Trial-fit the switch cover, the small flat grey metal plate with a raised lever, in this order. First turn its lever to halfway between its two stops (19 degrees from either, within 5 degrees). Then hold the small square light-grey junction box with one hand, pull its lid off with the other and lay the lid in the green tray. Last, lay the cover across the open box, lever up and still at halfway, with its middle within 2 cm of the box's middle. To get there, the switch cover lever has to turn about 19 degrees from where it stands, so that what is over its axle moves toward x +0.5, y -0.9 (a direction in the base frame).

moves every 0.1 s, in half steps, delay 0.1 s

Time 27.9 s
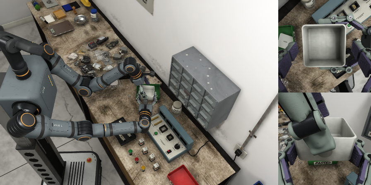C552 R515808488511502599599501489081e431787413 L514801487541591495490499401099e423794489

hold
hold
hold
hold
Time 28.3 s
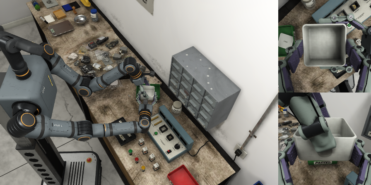C552 R515808488511502599599501489081e431787413 L514801487541591495490499401079e423794489

hold
R494496499500500500520
hold
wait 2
L498498500
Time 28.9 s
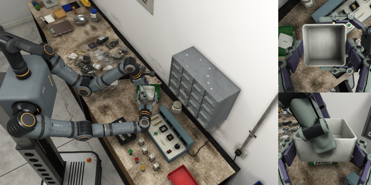C552 R514808488511502599599501489092e431787413 L514801487541591495490499401079e423794489

hold
hold
hold
R495496489
R494496477
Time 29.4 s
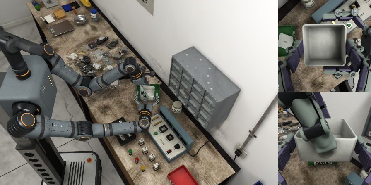C552 R514808488511502599599501489101e431787413 L514801487541591495490499401079e423794489

R492496457 L491502505
R490494439 L483510514
R487494421 L463522527498502498500
R484494408 L443536533
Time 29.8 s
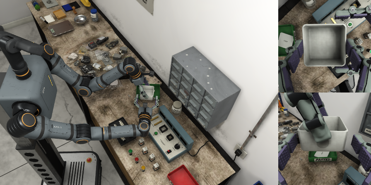C552 R514808480511503599599501489101e429790410 L513802489541591495490499401079e422795490

R484494406 L420550539
R484494410 L404562541500502500500
R487494422 L394570543
R490496437 L390574542502502500500
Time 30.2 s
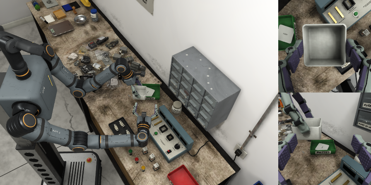C552 R512807465511503599599501489101e425796403 L500811495542590494488498401079e411804495

R494496457 L388576540502502500500
R494498477 L388576540502504500500
L388576540
R496498500 L388576540
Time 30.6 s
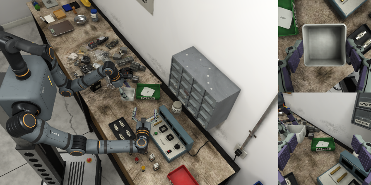C552 R511807458511502599599501489101e424797398 L481824502543590494487500401079e390813503

L386576538500502500500
L386576536
L386576536502504500500
L388576534
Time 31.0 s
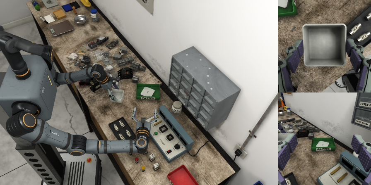C552 R511807458511502599599501489101e424797397 L462837509543590494486500401079e364812520

L388576534
L389576532500504500500
L391576532
L395576531
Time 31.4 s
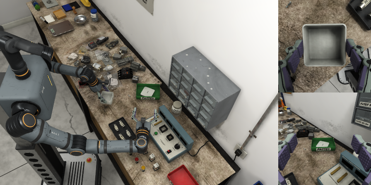C552 R511807458511502599599501489101e424797397 L444850515543590494484501401079e344797541

L409574528500502502500
L430570520
L457564512500502502500
L478556504
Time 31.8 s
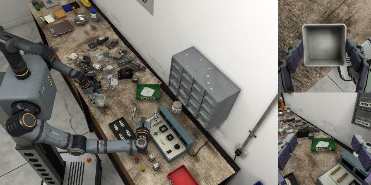C552 R511807458511502599599501489101e424797397 L430863519542590493483500401079e335783551

L490544499
L496534498
L498522500
L498512500
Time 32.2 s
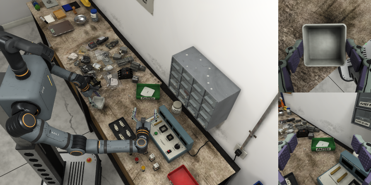C552 R511807458511502599599501489101e424797397 L428871520542591493482500402079e331787543

L498502500500500500516
L498502500
hold
hold
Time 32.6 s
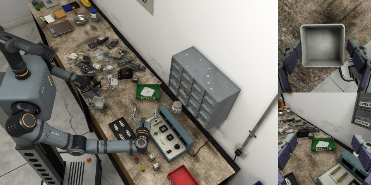C552 R511807458511502599599501489101e424797397 L428872520542591493482500402091e331789541

hold
hold
hold
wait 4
L498498498
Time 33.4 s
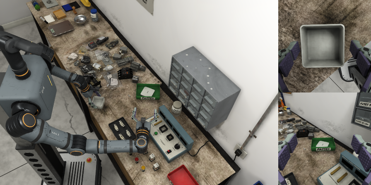C552 R511807458511502599599501489101e424797398 L428872520542591493482500402095e331789541

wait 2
L498480498
L502464500
L517448514502500504500
L533448533503500508500
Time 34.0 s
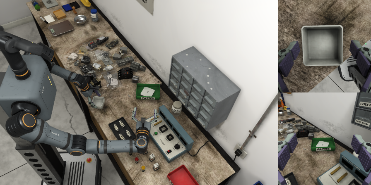C552 R511807458511502599599501489101e424797397 L428869520542591493482500402095e331787543

L553454559503498514500
L563464584504494518500
L563474602504486520500
L558480614504480520500
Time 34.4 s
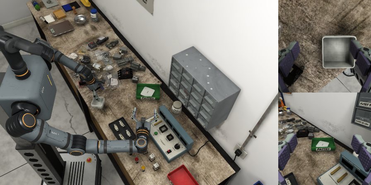C552 R511807458511502599599501489101e424797397 L435862528535593494484500401095e345779560

L547486621502476518500
L539490624503472516460
L531496627503470514460
L523498627503468512460
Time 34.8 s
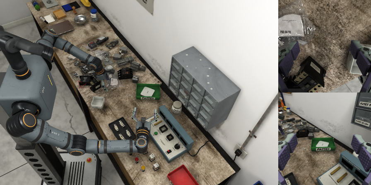C552 R511807458511502599599501489101e424797397 L445860551523597500499500400095e360770570

L516502628503468510460
L510502629503468510469
L502506631501468508500
L496506630502470504500
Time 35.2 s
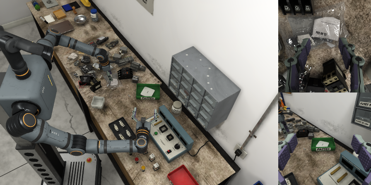C552 R511807458511502599599501489101e424797397 L449861573516599504517501402055e365770571

L486508629504470500500
L482510629506472499500
L474510628506474497500
L466512625505476494500
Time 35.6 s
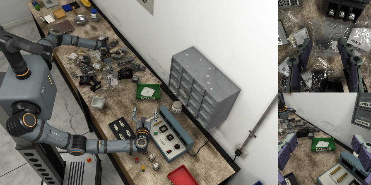C552 R511807458511502599599501489101e424797397 L447862595514599507534502406051e368771570

L459510623505480490500
L453510618505482486500
L448508608507488485500
L447508594508490483500
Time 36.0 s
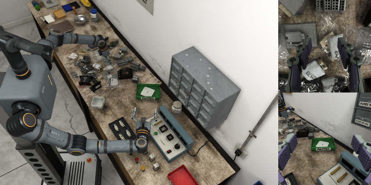C552 R511807458511502599599501489101e424797397 L441864616519598511545501411051e369771570

L453506572507494485500
L463504553505496486500
L477500530
hold
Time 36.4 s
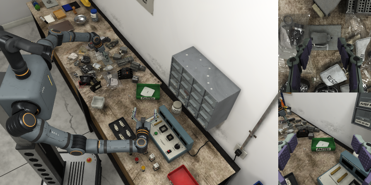C552 R511807458511502599599501489101e424797397 L434866629527595514549499413051e368771571

hold
L496498498502500500500
hold
hold
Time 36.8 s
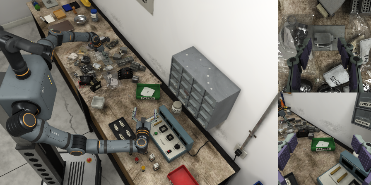C552 R511807458511502599599501489101e424797397 L433866630527595515549500413051e368771571

L502506502
L509516507
L513526509
L512530505500502500513
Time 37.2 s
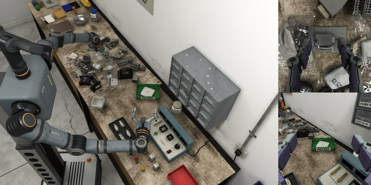C552 R511807458511502599599501489101e424797397 L434868631527595515548500413051e370773569

L506528501
L500522496
L498516496
L496512496
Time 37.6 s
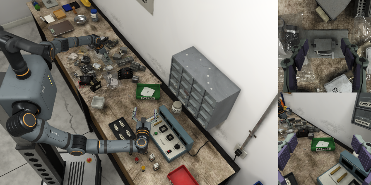C552 R511807458511502599599501489101e424797397 L436873632527595514548500412064e376780566

L496510498
L498510498
hold
hold
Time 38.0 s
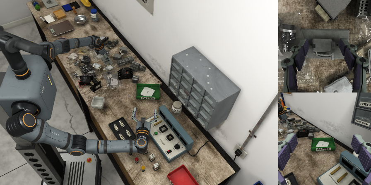C552 R511807458511502599599501489101e424797397 L436875632527595515548500412064e378781565

hold
L496496498
L496496498500500500472
L496496498
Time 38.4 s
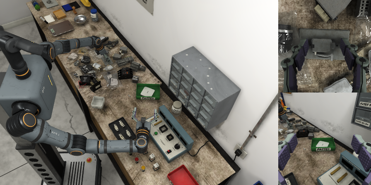C552 R511807458511502599599501489101e424797397 L436875632527595515548500412064e379782564

hold
hold
hold
hold
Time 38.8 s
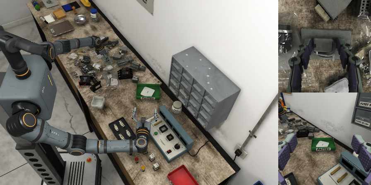C552 R511807458511502599599501489101e424797397 L436876632527595515548500412048e379782564

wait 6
L496494496
hold
hold
hold
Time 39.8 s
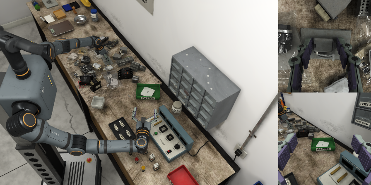C552 R511807458511502599599501489101e424797397 L436875632527595515548500412047e379782564

hold
L498492496
L497486492502500500500
L495478486
L490466477
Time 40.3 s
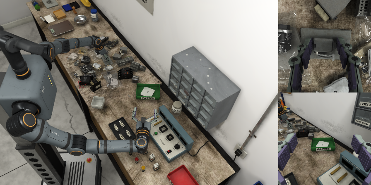C552 R511807458511502599599501489101e424797397 L436875631527595515548500412047e378781565

L489456471
L491444465
L500440458498500504500
L517440449495502514500
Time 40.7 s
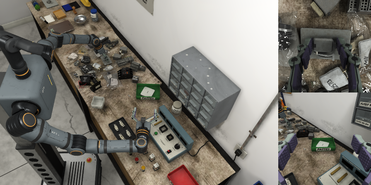C552 R511807458511502599599501489101e424797397 L435868627527595516548501412047e368773569

L532444439494504526500
L545448422493508532500
L551450402495514534500
L549458384495522530500
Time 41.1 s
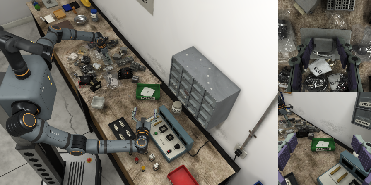C552 R511807458511502599599501489101e424797397 L440859616514598512545504411047e369765573

L540466373496526524500
L530474366495530516500
L523480361493530509500
L515486359492532503500
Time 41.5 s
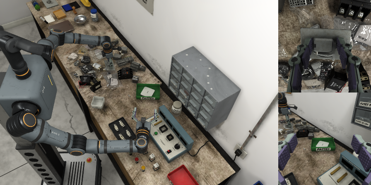C552 R511807458511502599599501489101e424797397 L448854595502600509530508405047e371770571

L507490358492532501500
L499494357492534497500
L493496357495532493500
L483498358493530491500
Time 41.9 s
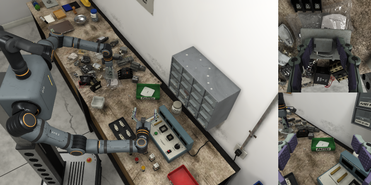C552 R511807458511502599599501489101e424797397 L449853572503600505512505401047e369774569

L475500359493530487500
L464502362493528485500
L454504365493526483500
L442506370494522481500
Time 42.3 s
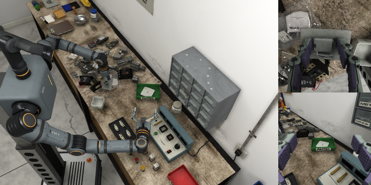C552 R511807458511502599599501489101e424797397 L446854551510600502497502400047e364776568

L433506377494518479500
L428506391494514477500
L428506407494510479500
L436504428496508482500
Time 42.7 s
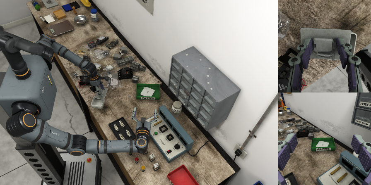C552 R511807458511502599599501489101e424797397 L435855528523597497485501401047e354775566

L450502449497504486500
L469500471
hold
L494498495
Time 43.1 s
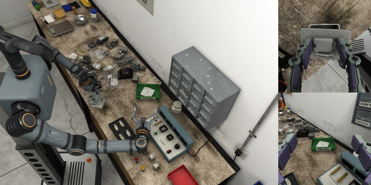C552 R511807458511502599599501489101e424797397 L427856520531595495483501402047e344775562

hold
hold
hold
hold
hold
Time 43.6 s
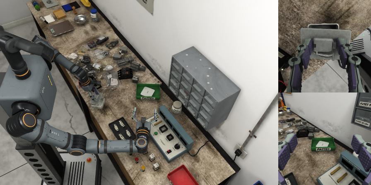C552 R511807458511502599599501489101e424797398 L427856520530595495482501402047e344775562

L496500500
hold
hold
hold
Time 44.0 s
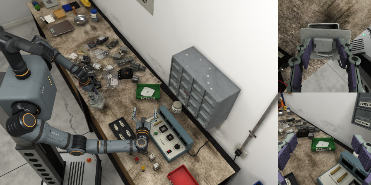C552 R511807458511502599599501489101e424797397 L427857520530595495482501402047e343775562

hold
L502508500500498500500
L508520501498496500500
L510530501498492500500
L510532501
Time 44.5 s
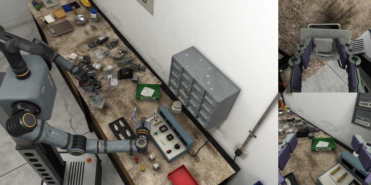C552 R511807458511502599599501489101e424797397 L428859520530595495484500401047e342778559

L506528499500494498500
L502522498
L500518498
L498512498
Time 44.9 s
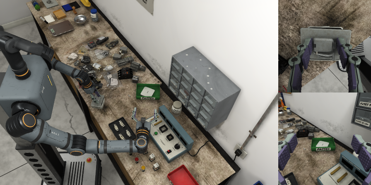C552 R511807458511502599599501489101e424797397 L429864521531595496487500401047e337787549

L498508500
L498504500500500500515
hold
hold
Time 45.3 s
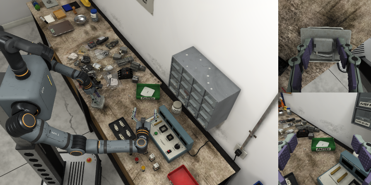C552 R511807458511502599599501489101e424797397 L429865520531595496487500401047e337789546

L498502500
hold
hold
hold
hold
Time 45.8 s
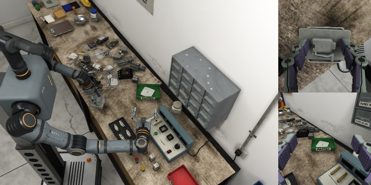C552 R511807458511502599599501489101e424797398 L429866521531595496487500401063e337789546

hold
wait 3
L500498500
hold
hold
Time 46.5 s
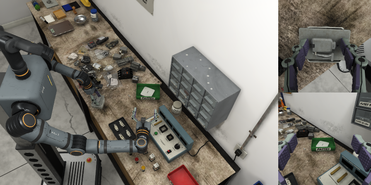C552 R511807458511502599599501489101e424797397 L429866521531595496487500401063e337789546

hold
L498482498
L498464498
L498442498502500504500
